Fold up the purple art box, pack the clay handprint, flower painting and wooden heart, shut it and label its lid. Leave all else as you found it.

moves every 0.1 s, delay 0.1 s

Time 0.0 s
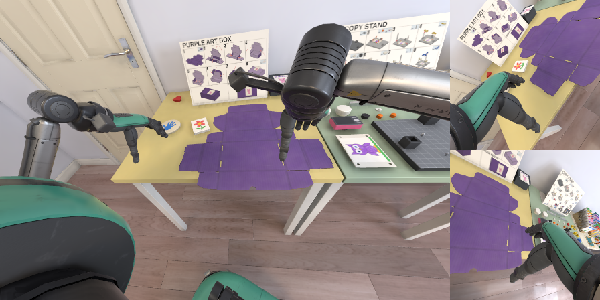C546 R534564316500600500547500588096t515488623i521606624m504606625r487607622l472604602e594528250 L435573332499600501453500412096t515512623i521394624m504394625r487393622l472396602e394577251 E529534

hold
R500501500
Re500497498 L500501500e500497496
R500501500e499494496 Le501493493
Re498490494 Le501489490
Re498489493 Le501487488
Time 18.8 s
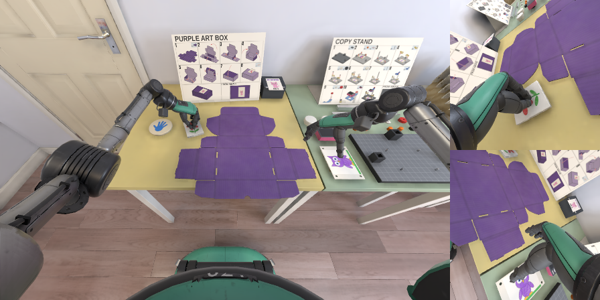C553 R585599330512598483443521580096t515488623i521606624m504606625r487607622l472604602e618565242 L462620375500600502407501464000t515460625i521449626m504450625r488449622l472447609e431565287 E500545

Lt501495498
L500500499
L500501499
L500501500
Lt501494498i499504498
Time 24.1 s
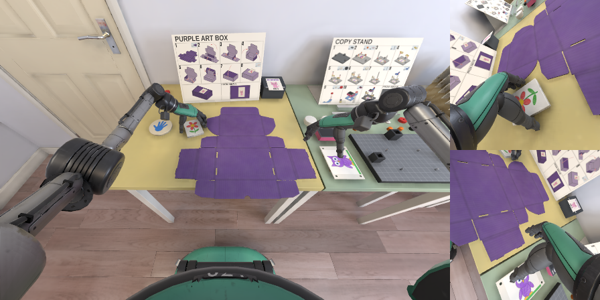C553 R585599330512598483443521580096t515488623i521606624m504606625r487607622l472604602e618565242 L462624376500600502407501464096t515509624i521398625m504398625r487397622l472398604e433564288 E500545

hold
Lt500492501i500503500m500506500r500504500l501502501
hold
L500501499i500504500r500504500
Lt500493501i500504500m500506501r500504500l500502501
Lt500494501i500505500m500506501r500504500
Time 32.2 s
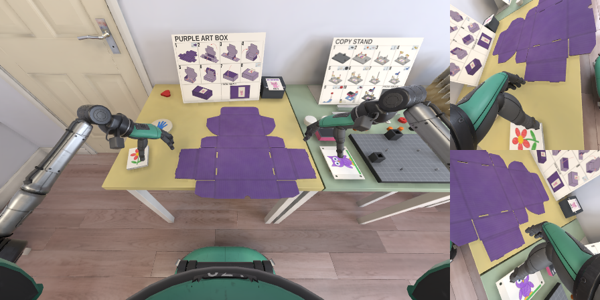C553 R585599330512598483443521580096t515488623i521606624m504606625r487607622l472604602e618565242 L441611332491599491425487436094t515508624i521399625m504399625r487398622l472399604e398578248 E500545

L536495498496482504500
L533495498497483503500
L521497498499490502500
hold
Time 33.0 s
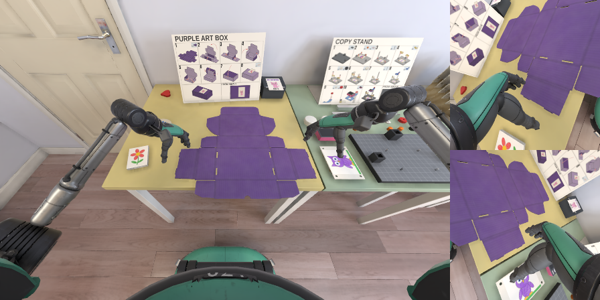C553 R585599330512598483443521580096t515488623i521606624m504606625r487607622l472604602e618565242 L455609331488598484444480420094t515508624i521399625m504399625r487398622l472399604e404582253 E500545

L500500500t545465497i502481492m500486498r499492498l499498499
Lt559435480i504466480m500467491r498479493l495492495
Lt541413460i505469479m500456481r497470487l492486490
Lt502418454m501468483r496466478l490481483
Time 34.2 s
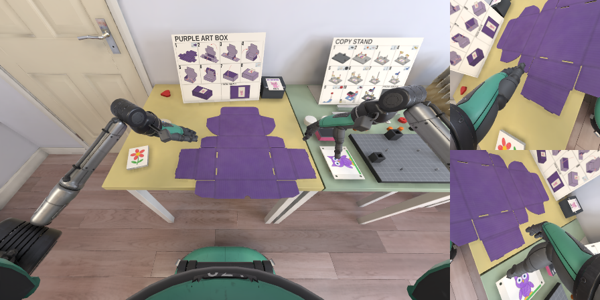C553 R585599330512598483443521580094t547507625i522616619m504616624r487611620l471605602e618565242 L455609331488598484444480420028t555396574i527359601m504346602r482355598l461380589e404582253 E500545

Rt501582454i504521481m500531480r496527481l490514487
Rt482553468i502510489m501516488r497517486l492513487 Li500499499l499497496
Rm501508493r499510491l495509490
Rt489508496i500504495r499505495 Li500499499
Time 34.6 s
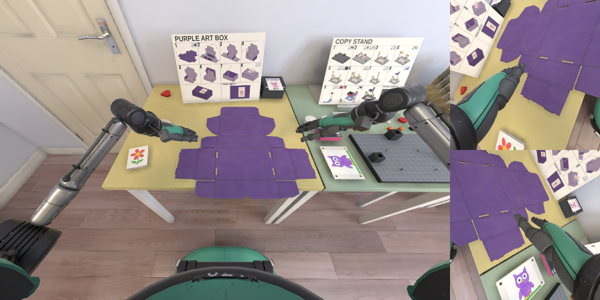C553 R585599330512598483443521580035t569595578i526640602m504651605r483640603l463617593e618565242 L455610331488598484444480420029t555396575i527359600m504346602r482355598l461380588e404582253 E500545

R500502500t493504499m500502498
R500515500l499503496 L500501499499499500500i500499499
R500530500 L500504498
R500539501500501501500m500500499 L501514499499499500500i500499499
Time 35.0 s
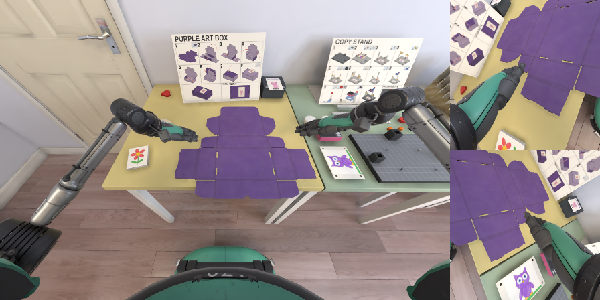C553 R585603330512598483443521580029t556604575i526641600m505653602r482645598l461620589e617567241 L455610331488598483444479420029t555396575i527358599m504346602r482355598l461379588e404582252 E500545

R500537501t501500500 L501522499
R499523500 L500517500i500499499
hold
L500500500
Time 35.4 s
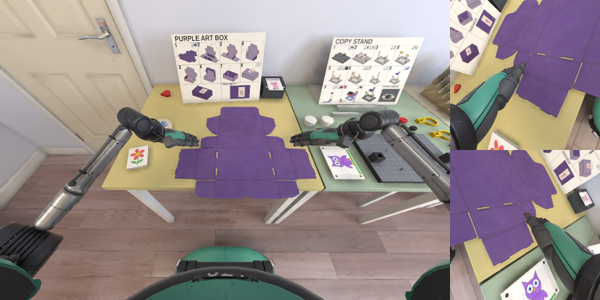C553 R585615330511598483444521580029t557603575i526641600m505653602r482645598l461620589e615570240 L455616331489598482445479419030t555396575i527357598m504346602r482355598l461379588e405583251 E500545

Rt498501500 Li500500499
hold
hold
R501511500500499499500t500500499 L500510500i500501500
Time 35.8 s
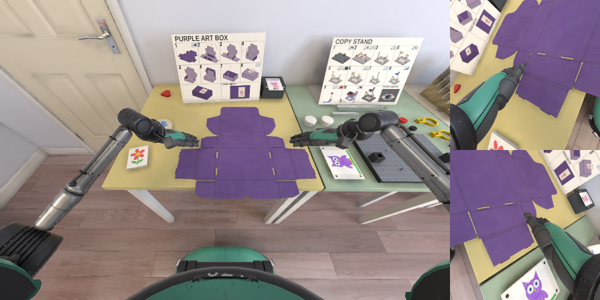C553 R585615330511598483444521580028t556604575i526641600m505653601r482645598l461620589e615570240 L455617331489598482445479419029t555396575i527359600m504346602r482355598l461379588e405583251 E500545

R501521501t501500500 L500519500i500501500
R500519500 L501518499i500497496
R498510498t500500501 L501510498501500500500
R498505496t499500500 L502505496
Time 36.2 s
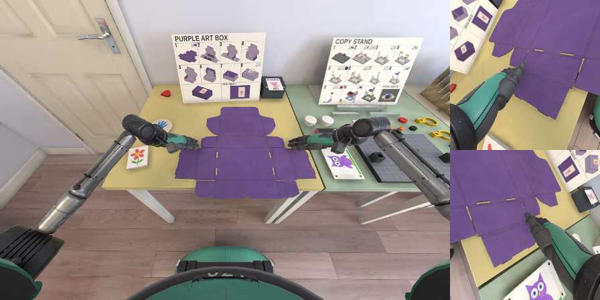C553 R585622330512598483443521580029t556604574i526641600m505653601r482645598l461620589e614572239 L456623331488598482445479420027t555396575i526361603m504346602r482355598l461379588e405584249 E500545

R497503495 L503502495
R496501494t498501500 L504501494
R495500493t495502500 L505500494
R495500493t498501500 L505500493
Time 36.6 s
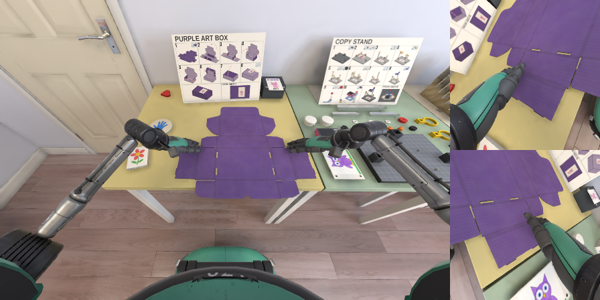C553 R584623328512598483443521580028t556604574i526641600m505653601r482645598l461620588e615572237 L457624329488598483445480419028t555396575i526360601m504346602r482355598l461379588e405585247 E500545

R495500494t501500500 L505500493
R497500496 L503500495
hold
L500500500
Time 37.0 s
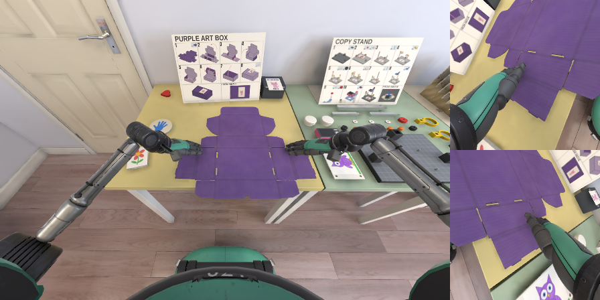C553 R582623326512598483443521580028t556604574i526641600m505653601r482645598l461620588e615571236 L459624326488598483444480419028t555396575i526360601m504346602r482355598l461379588e405585246 E500545

Rt499500500
Rt499500500
R499501500t500500501 L500501500
R499502500t499501500 L500502500
Rm500499501
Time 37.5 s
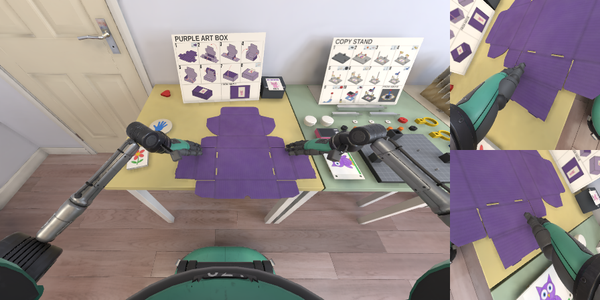C553 R582623326512598483443521580029t556604575i526641600m504654601r482645598l461621588e615572236 L459624327488598483444480419028t555396575i526360601m504346602r482355598l461379588e405585246 E500545

Rt501500500
Rt499500500m500499502
Rm500499502 L500501500
Rt497501500 Lm500501501
Rt501500500
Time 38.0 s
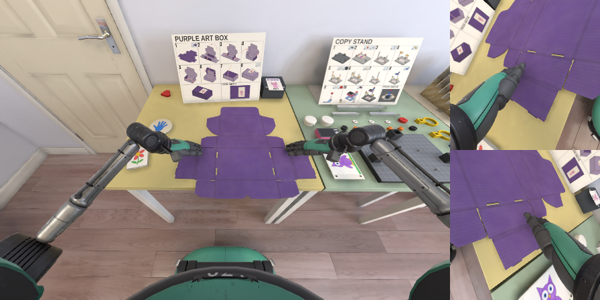C553 R582624326512598483443521580029t556604574i526641600m504654602r482645598l461621588e615572236 L459624327489598483444480419028t555396575i526360601m504346601r482355598l461379588e405585246 E500545

R495500495t499500500m501499501 L494500495
R485500487t502499500 L484499488
R477500480t499500500 L476499481
R474500478t501500500 L473500479i500501500
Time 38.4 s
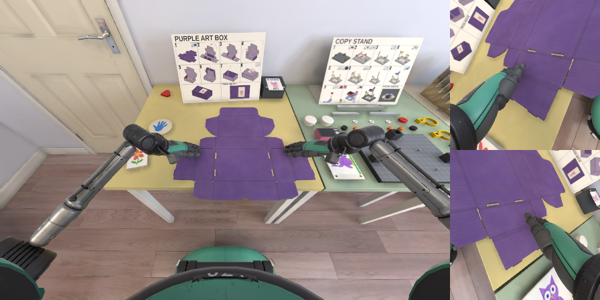C553 R578624323512598483443521580029t555604574i526641600m503654602r482645598l461621588e615572233 L454624323488598483444480419028t555396575i526359601m504346601r482355598l461379588e400583241 E500545

R473500478 L473501479i501497496m501501502
R474500479m502499501 L474501480
R476500481t499500500 L476502481i501495494
R480501483t501500500 L480501484m500502502
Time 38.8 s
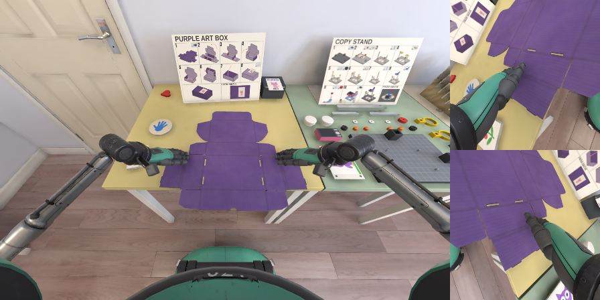C553 R567624314512598484444521580028t556604574i526641600m503653602r482645598l461621588e615572229 L444624315489598484444480419029t555396575i526359601m504346601r482355598l460379588e392577230 E500545

R486501488t499500500 L486501489i500497496m500504504
Rm503500500 Li500501500m500503503
Rt499500500 Lm500501501
Li500501500m501502501l500501501
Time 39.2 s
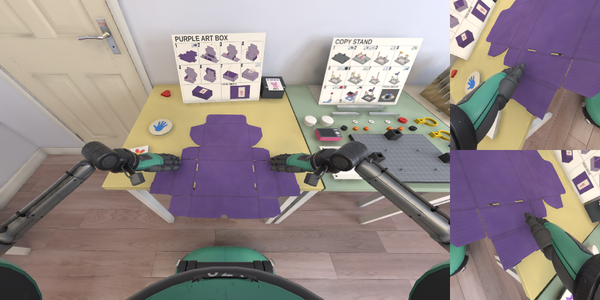C553 R562624310512598483444520580029t555604574i526641600m504653602r482645598l461621588e615573228 L439624311489598484444481419028t555396575i526360601m504346602r482355598l460379588e389574227 E500545

Li500496495l500498497
R500491500m502499501l500502497 L499492500
R500475500 L499476500i501495493m501501501
R500462500 L500462500i501496495m500500501
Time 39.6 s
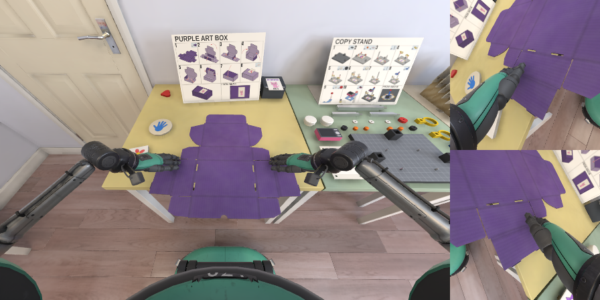C553 R562621310512598483443521580028t555604574i526641600m506653602r482645598l461621588e616571229 L439622311489598483444480419028t555396575i526359600m505348602r482355598l461380589e388573228 E500545

R500458500i501502497m499501500 L500458499i501497496
R500467499m498501499 L500467500i500500499m499499499
R500483500 L500483500
Li500500499m500499499
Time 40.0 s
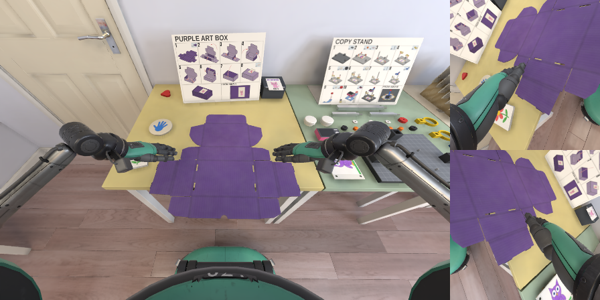C553 R562607310512598483443521580029t555604574i527641600m505653602r482645598l461621588e618568232 L439607311488598484444480419028t555396575i527359601m504347602r482355598l461379588e386570231 E500545

Li500500499
Li500496495
B496500500
B484501499
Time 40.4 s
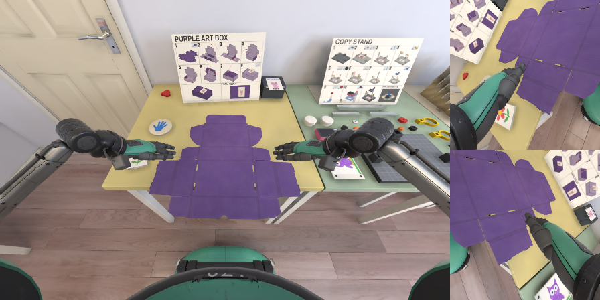C553 R562606310512598483443521580028t555604574i527641600m504654602r482645598l461621588e618568231 L439607311488598483444479420028t555396575i526360602m504346602r482355598l461379588e386570230 E500545

B468501498
B454502497
B447502497
B447502497
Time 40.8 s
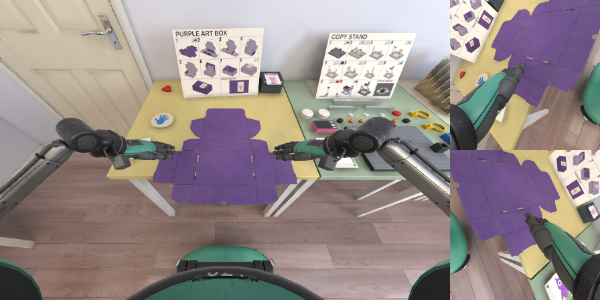C553 R562606310512598483443521580029t555604574i527641600m504654602r482645598l461621588e618568232 L439607311488598483444479420028t555396575i526360601m504346602r482355598l461379588e386570231 E500545

B454502497
B466501498
B483501499
hold
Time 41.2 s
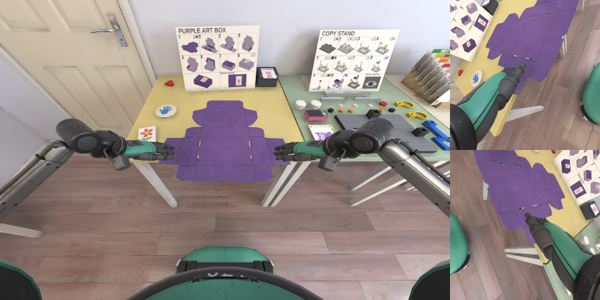C552 R562606310512598484443520580029t555604574i527641600m504654602r482645598l461621588e618568233 L439607311488598484444480419028t555396575i526360601m504346602r482355598l461379588e386570232 E500545

hold
hold
hold
hold
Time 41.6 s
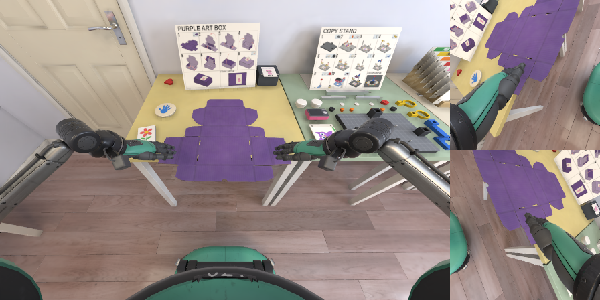C553 R562607310512598483443521580029t555604574i527641600m504654602r482645598l461621588e618568231 L439607311488598483444479420028t555396575i526360601m504346602r482355598l461379588e386570230 E500545

hold
hold
hold
hold
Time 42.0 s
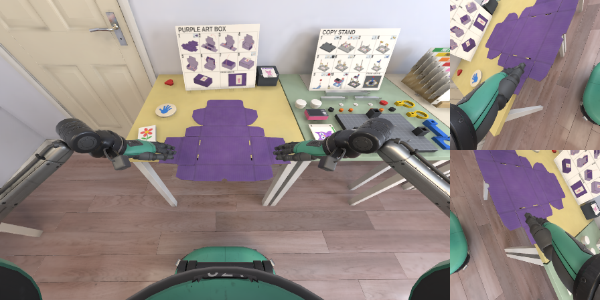C553 R562607310512598483443521580029t555604574i527641600m504654602r482645598l461621587e618568231 L439607311488598483444480420028t555396575i526360601m504346602r482355598l461379588e386570230 E500545

hold
Rt501500500i500502497l499503497
Rt514488507i499497504m500496504r500499501
Rt523462524i497484514m500485513r502493507l501500500
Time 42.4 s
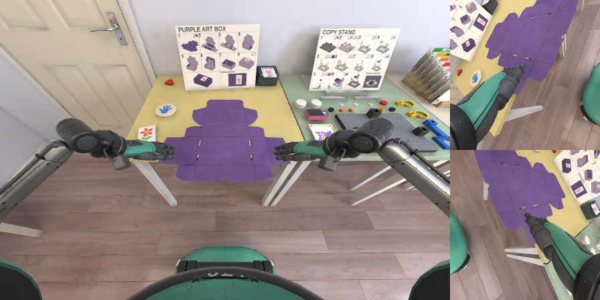C553 R562606310512598483443521580029t558602576i526640601m504653602r482645598l460623585e618568232 L439607311488598483444480420028t555396575i526360601m504346602r482355598l461379588e386570231 E500545

Rt510432541i496476518m500472518r503485513l504493508
Rt472411544i496474517m500463518r504472520l507490511
Rt441416529m500472511r504470517l510483515
Rt451448511i498487506m500481506l508487510
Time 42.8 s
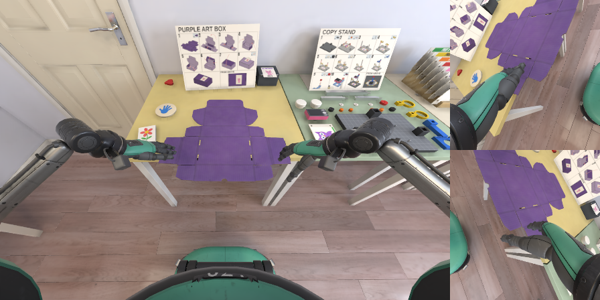C553 R562606310512598483443521580085t548515625i522613621m504616623r486619617l467613596e618568232 L439607311488598483444480420028t555396575i526360601m504346602r482355598l461379588e386570231 E500545

Rt469473498m500490502r501488504
Rt487490497
Rl501499501
hold
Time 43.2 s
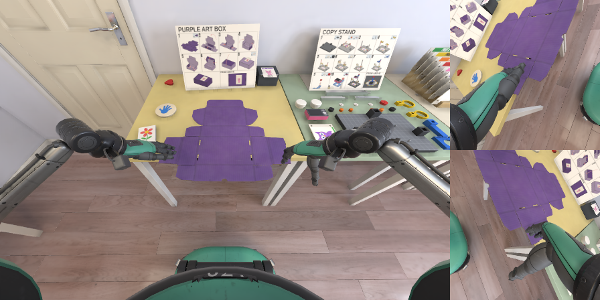C553 R562606310512598483443521580096t516488623i521606624m504606625r487607621l472605602e618568232 L439607311488598483444480420028t555396575i526360601m504346602r482355598l461379588e386570231 E500545

hold
hold
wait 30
R501499511497504506500 L506504505503503499500
R502498522494508512500 L512507509506506497500
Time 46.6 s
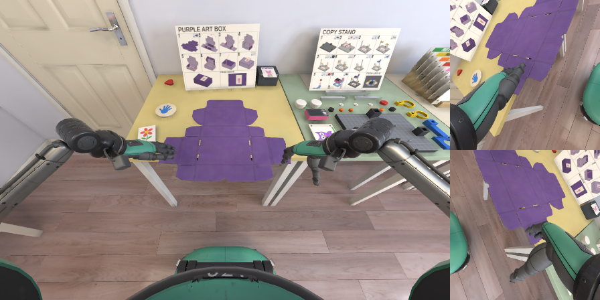C553 R562606310511598482443521580096t515488623i521606624m504606625r487607621l472604602e618569233 L439607311488598484444480420028t555396575i526360601m504346602r482355598l461379588e386570231 E500545

R502498527493510515500 L516509512508507496500
R502499526493511515500 L515509513508507496500
R502499526494511515500 L515509512508507496500
R502498526494511515500 L515509511508507496500
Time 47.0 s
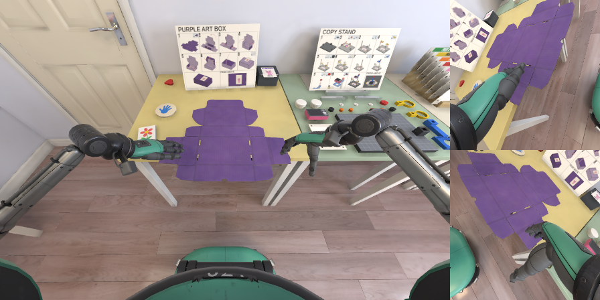C553 R562606321487595472452518586096t515488623i521606624m504606625r487607621l472604602e613574239 L445611316492600495435491425028t555396575i526360601m504346602r482355598l461379588e389574231 E500545

R502498526494510515500 L515510511508507496500
R502499525493510515500 L514509512508507497500
R503500525493511515500 L514509512508507497500
R503499525494511514500 L515509512509507496500
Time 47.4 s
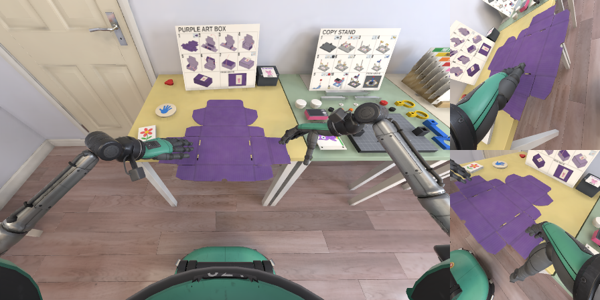C553 R562605331462587467461518590096t515488623i521606624m504606625r487607621l472604602e607577246 L452615322497600507427503431028t555396575i526360601m504346602r482355598l461379588e393578232 E500545

R502499525494510514500 L515510511508507496500
R502499525494510515500 L514510511508507496500
R502500525493511515500 L515509512508507496500
R502500525493511515500 L515509512508507496500
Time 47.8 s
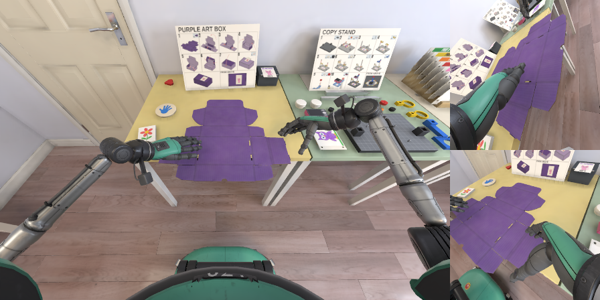C553 R562604342440573467471519594096t515488623i521606624m504606625r487607621l472604602e601579254 L458620327504598518421514440028t555396575i526360601m504346602r482355598l461379588e396581233 E500545

R501500525494511514500 L515510512508508496500
R501500525494511514500 L514510512508508496500
R501500524494511514500 L514509512508507496500
R502500524493510515500 L514510511508506497500
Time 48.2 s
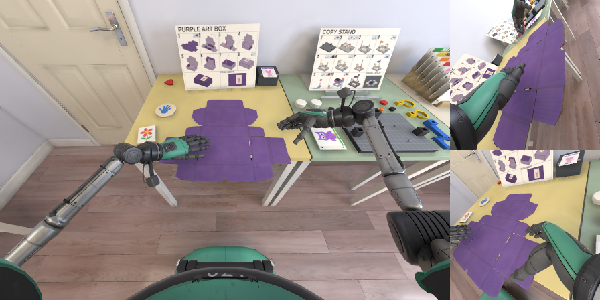C553 R562604353421554471481523595096t515488623i521606624m504606625r487607621l472604602e595579261 L465624333512595528416525452028t555396575i526360601m504346602r482355598l461379588e400584236 E500545

R502500524493510515500 L512510507505504498500
R501500524493511515500 L510511503502502499500
R500501524493511514500 L508511501
R500500524494511514500 L508511500
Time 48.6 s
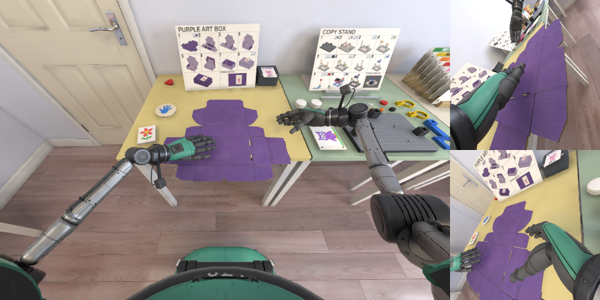C553 R562603363408533480490530595096t515488623i521606624m504606625r487607621l472604602e590577269 L469628336516593533414529458028t555396575i526360601m504346602r482355598l461379588e403587237 E500545

R501500524494511514500 L508511499
R501501524493511515500 L508511500
R500500524493511515500 L507511500
R500500522494510513500 L507511500
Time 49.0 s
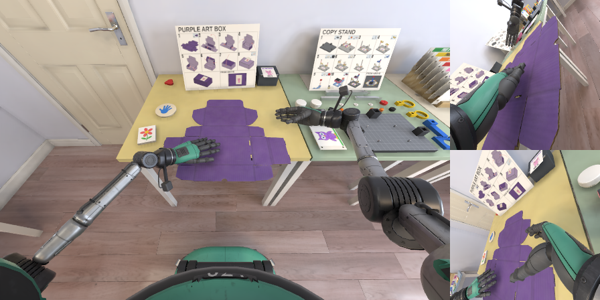C553 R562603374401510492497538592096t515488623i521606624m504606625r487607621l472604602e584571278 L473633336516593533414529458028t555396575i526360601m504346602r482355598l461379588e406588238 E500545

R500500514496506508500 L505507499
hold
Li501497496
hold
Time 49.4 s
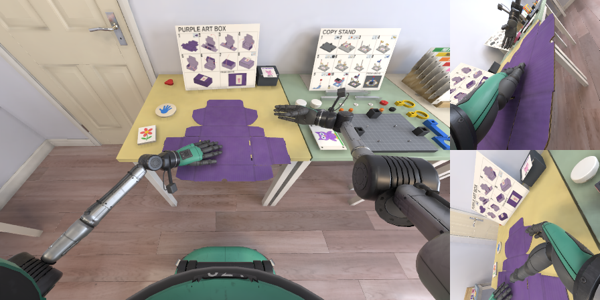C553 R562602379400500499499542591096t515488623i521606624m504606625r487607621l472604602e583566282 L474636336516593533414530458028t555396575i526359600m504346602r482355598l461379588e407589238 E500545

Li501497495
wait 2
Li500500499
hold
Li501500500
Li501497497
L499501500i501497496
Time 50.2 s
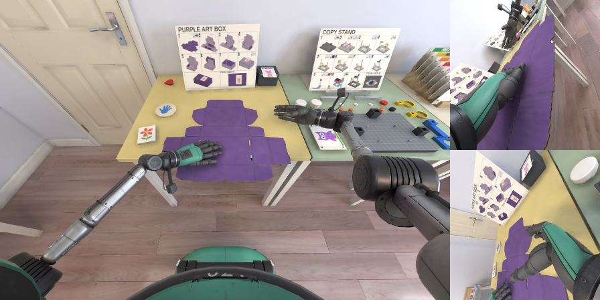C553 R562602379400500499500542591096t515488623i521606624m504606625r487607621l472604602e583567282 L474636336516593533414530458028t555396575i526360601m504346602r482355598l461379588e407589238 E500545

L500502500i500497496
L500502500i500497497
L500502500i500498497
L500502500
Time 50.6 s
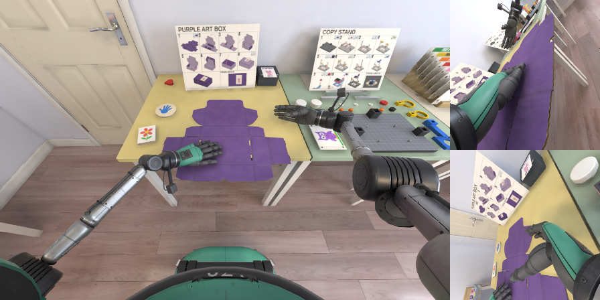C553 R562602379400500499500542591096t515488623i521606624m504606625r487607621l472604602e583567282 L474636336516593533414530458030t555396575i527357598m504346602r482355598l461379588e408589238 E500545

hold
Ll500501501
Ll499498497
hold
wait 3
